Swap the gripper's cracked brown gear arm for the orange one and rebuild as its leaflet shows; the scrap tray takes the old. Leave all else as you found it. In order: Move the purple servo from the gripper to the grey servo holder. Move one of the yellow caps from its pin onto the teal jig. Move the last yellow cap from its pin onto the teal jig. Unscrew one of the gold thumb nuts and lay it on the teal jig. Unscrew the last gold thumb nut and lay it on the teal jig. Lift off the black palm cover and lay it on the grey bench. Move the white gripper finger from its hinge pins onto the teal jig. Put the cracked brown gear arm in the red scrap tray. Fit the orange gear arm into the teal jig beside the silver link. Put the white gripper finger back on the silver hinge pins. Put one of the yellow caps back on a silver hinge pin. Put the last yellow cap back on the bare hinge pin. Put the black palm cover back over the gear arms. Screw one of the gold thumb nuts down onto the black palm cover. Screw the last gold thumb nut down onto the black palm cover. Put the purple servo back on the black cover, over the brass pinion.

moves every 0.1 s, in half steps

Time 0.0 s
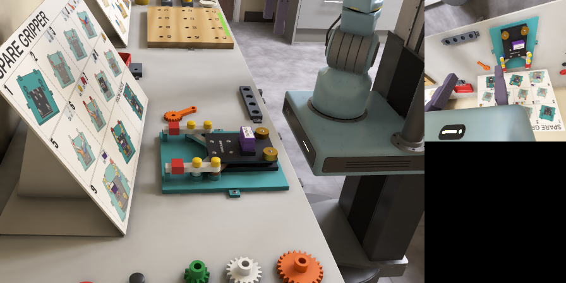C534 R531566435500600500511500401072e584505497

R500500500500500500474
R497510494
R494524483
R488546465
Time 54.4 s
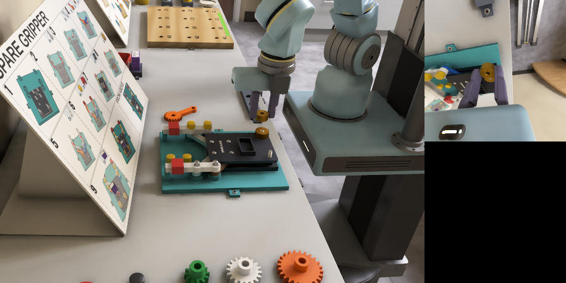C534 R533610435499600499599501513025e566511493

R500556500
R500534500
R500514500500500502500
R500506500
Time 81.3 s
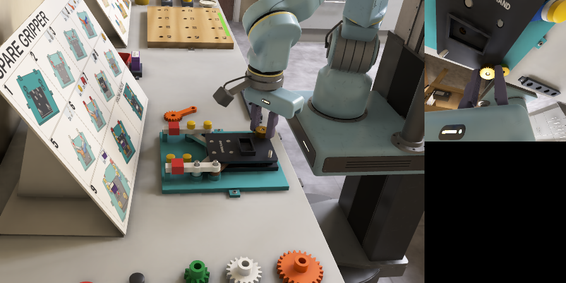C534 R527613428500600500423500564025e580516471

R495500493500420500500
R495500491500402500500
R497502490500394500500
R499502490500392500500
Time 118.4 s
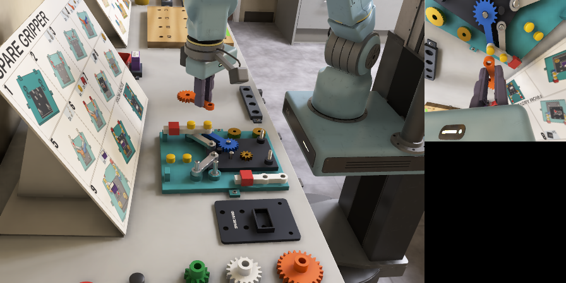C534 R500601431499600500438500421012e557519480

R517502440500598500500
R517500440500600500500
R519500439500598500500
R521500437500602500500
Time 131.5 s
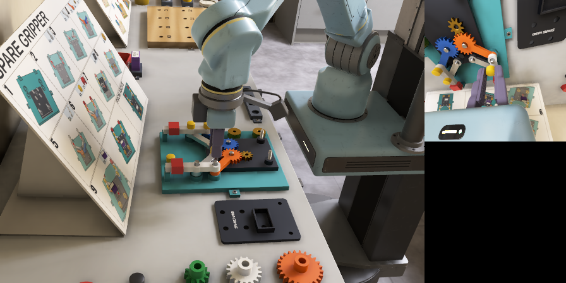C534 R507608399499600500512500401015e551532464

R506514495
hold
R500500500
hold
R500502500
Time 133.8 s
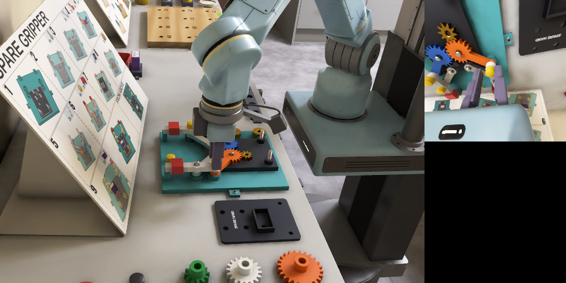C534 R507613398499600499512499401022e550534463

R500476496
R492468501
R477470511
R451480526
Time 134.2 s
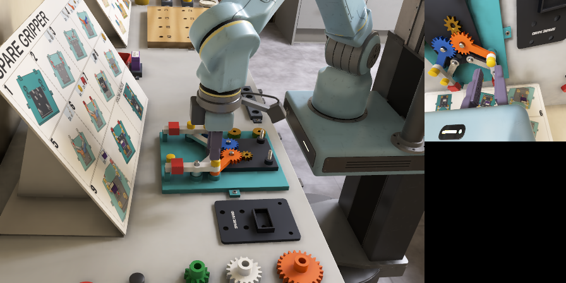C534 R506608398499600499512499401022e550533464

R422490539
R416504542
R435516534
R464528518
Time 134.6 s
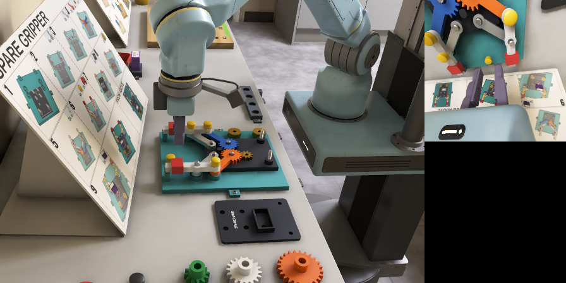C534 R491607407499600499512500401022e542537467

R483536508
R496534502
R500518500
hold
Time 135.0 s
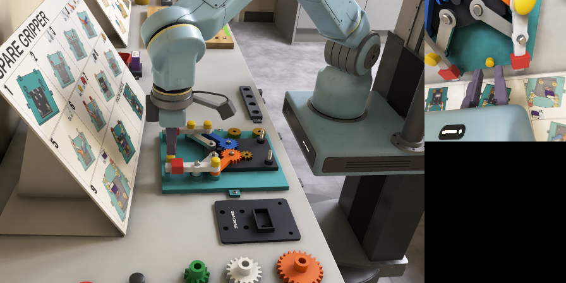C534 R488614408499600499512500401022e540539467

hold
R500510500
R500522500
R500530500
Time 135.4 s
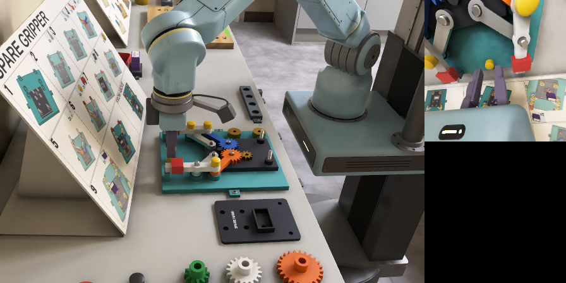C534 R488615408499600499512500401022e540539466

R500528500500500500486
R500516502
R500506504
hold
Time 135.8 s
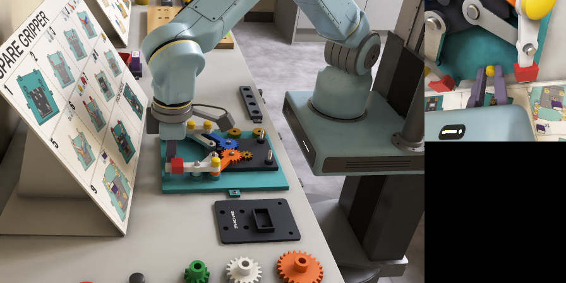C534 R488620408499600499512500401015e539540466

hold
hold
R498484500
R500464500
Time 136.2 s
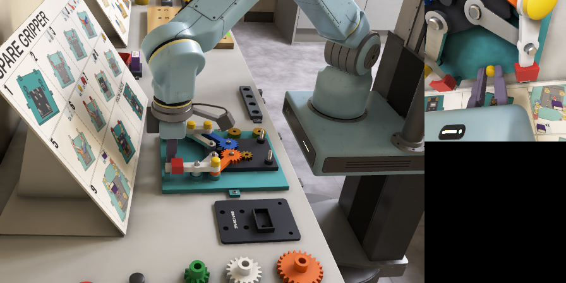C534 R488619409499600500512500401015e539540466

R500444500
R506436495
R518452484
R535478470
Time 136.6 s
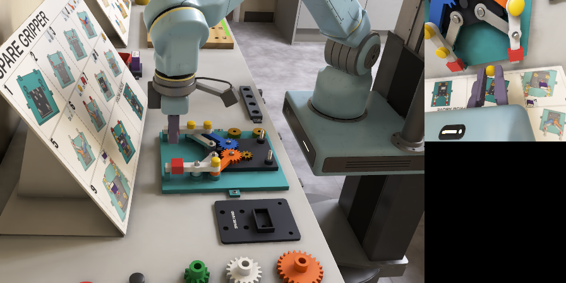C534 R489607407499600499512499401015e542537467

R547494454
R553500452
R538512465
R518520482
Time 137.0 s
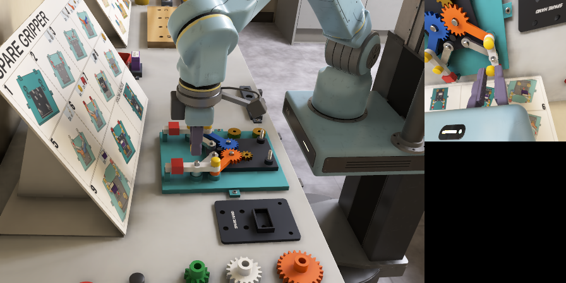C534 R498606399499600500512500401015e547537462

R506516495
hold
R500500500
hold
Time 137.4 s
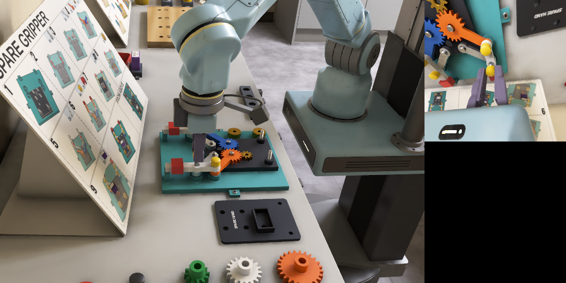C534 R499609397499600499512499401015e547538462

hold
hold
R500506500
R500514500
R500520500
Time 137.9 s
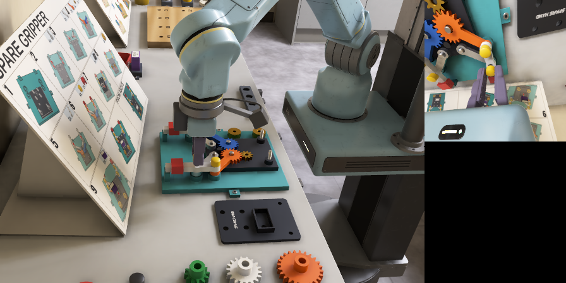C534 R499611397499600500512500401015e546538461

R500520500
R500522500
R500522500
hold
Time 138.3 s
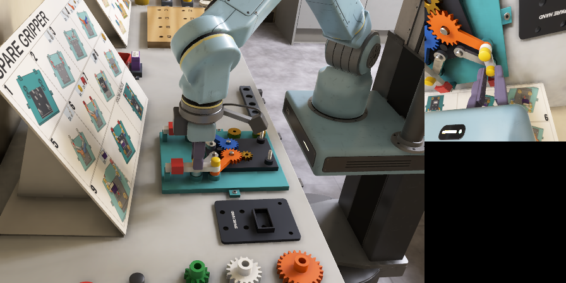C534 R499613397499600499512499401015e546539461

hold
R500512500
R500504500
R500502500
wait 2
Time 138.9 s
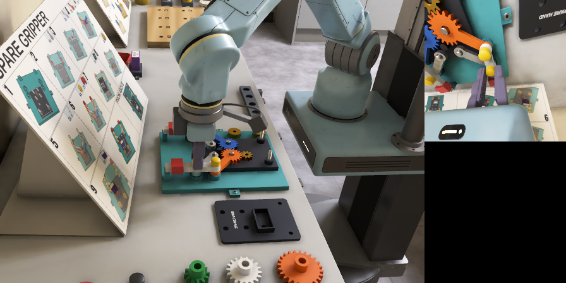C534 R499613397499600499512500401015e546539461

R500502500500500500510
R500502500500500500507
hold
hold
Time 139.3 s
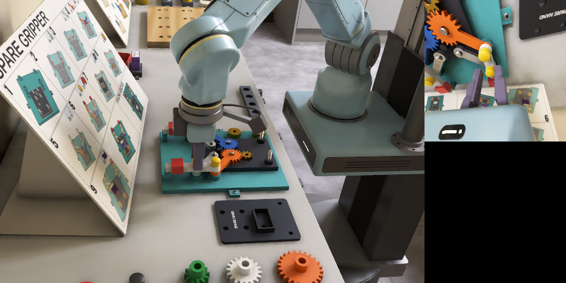C534 R499613397499600500512500401022e546539461

R500492498
R502478496
R505466491
R513462486
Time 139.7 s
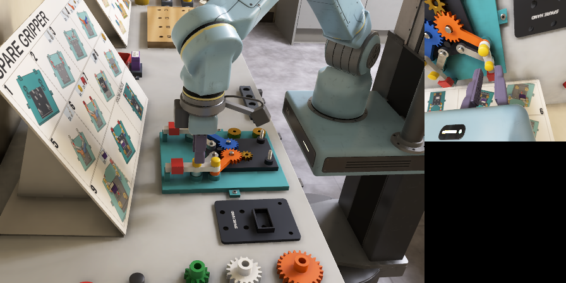C534 R500608396499600499512500401022e547538461

R529470471502500500532
R550486448
R568498430
R576500425
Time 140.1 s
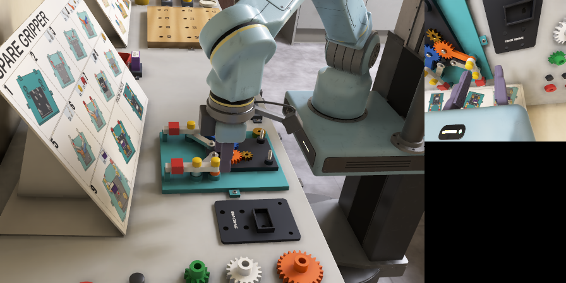C534 R510605386499600500512500401043e552540455

R576502425
R572504425
R558514441
R538532461
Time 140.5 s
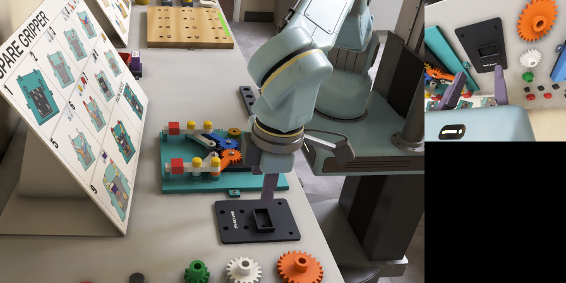C534 R525607370499600500512501401054e559547445

R518544482
R507546493
R502532500
R498516500
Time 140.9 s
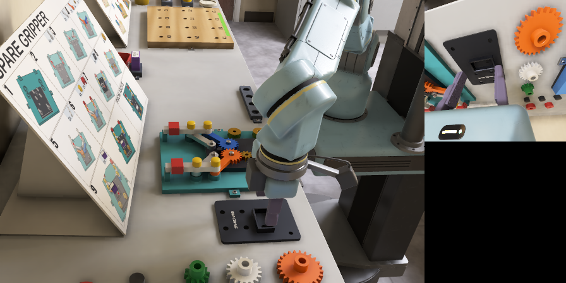C534 R527615369499600500512500401054e559550442

hold
R500500500
hold
R500506500
R500518500
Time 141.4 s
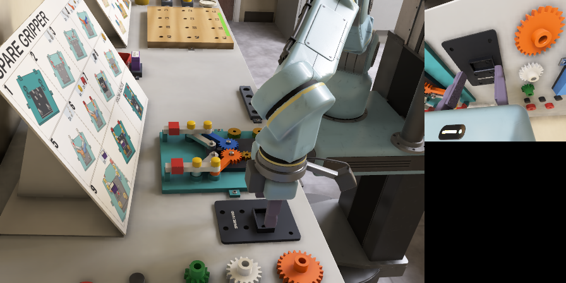C534 R527616368499600500512500401054e559550442

R500526500
R500528502
R500520502498500500484
R498510504
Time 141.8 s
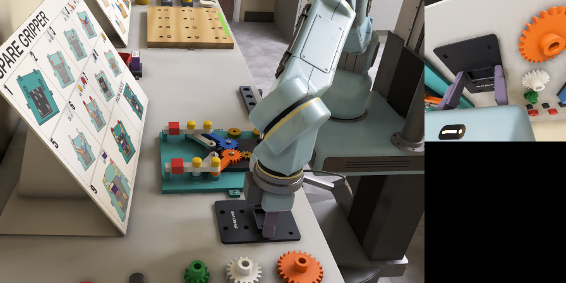C534 R527621369499600500512500401052e558551442

hold
hold
hold
hold
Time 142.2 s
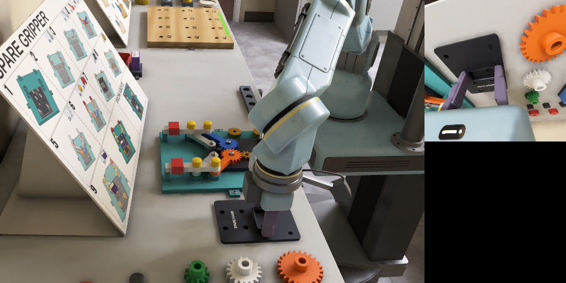C534 R527621369499600499512500401046e558551442

R500482500
R500458500
R500430502
R500418504
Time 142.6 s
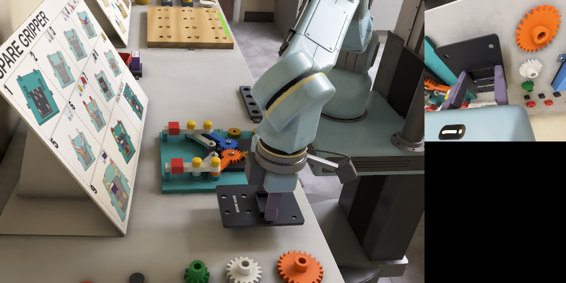C534 R527610369499600499512499401046e559548444

R499434522
R493462545e495452541
R488482574
R487494596
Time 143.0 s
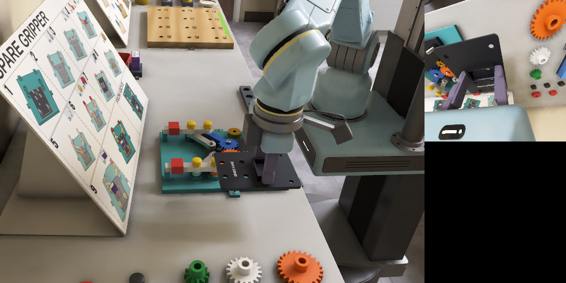C534 R525603381499600499512499401046e559538452

R488498606
R486498608
R487500600
R490504586
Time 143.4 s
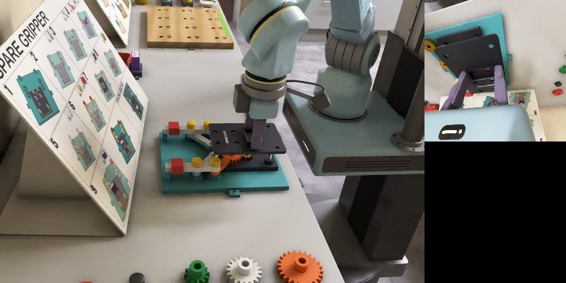C534 R523603403499600499512499401046e560524469

R493516559
R497524530
R499520508502502500500
hold
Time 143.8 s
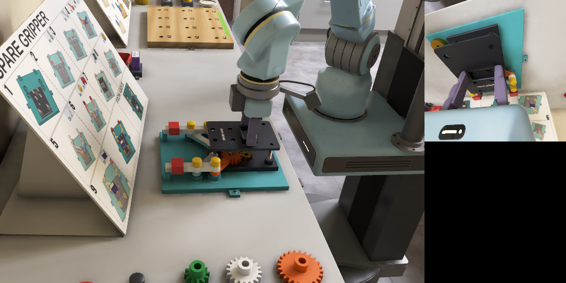C534 R522607409500600499511500401046e560521473

R500500500
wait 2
R500502500
R500508500500498500500
R500510500
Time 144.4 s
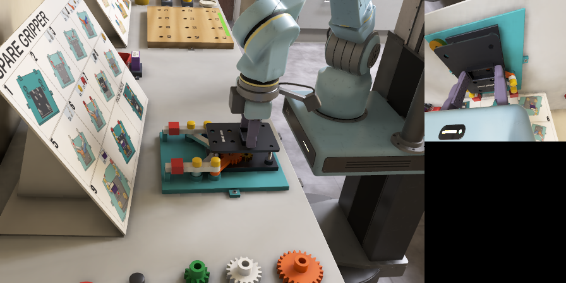C534 R522609409500600499512499401046e560522473

R500512500
R500514500
R500518500
R500518500
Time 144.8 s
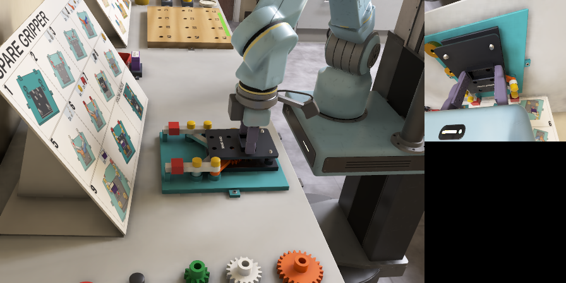C534 R522612409500600499512499401046e559523472

R500516500
R500510500
hold
hold
R500502500500500498510
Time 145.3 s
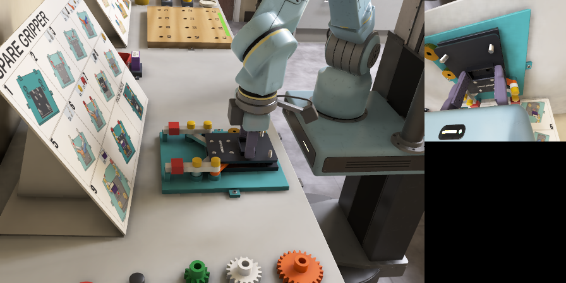C534 R522614409499600499512500401046e559523471

R500502500500500498506
hold
hold
R500492500
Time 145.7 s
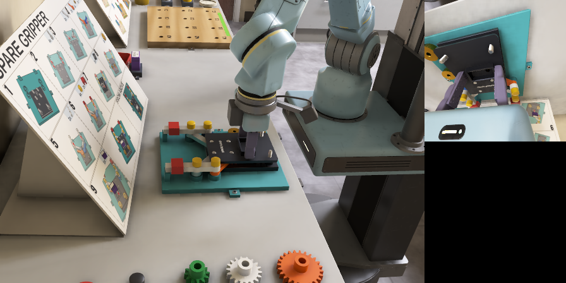C534 R522614409500600499512499401052e558523471

R500480498
R502466500500494502500
R507458509500480500500
R515462524500456500481
